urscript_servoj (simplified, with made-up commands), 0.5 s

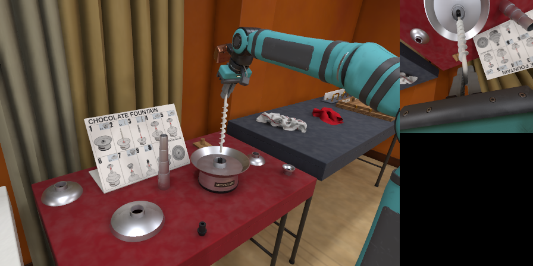R joints 0 -5 92 0 65 0, 706 1 390, 46 0 -89, 0 100 0, 8. Camera -94 521 637, 81 -43 -40, -44 -89 5
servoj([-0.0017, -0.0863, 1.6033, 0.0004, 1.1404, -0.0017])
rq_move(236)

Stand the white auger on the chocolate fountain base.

servoj([-0.0014, -0.0922, 1.6768, 0.0006, 1.0722, -0.0020])
rq_move(255)
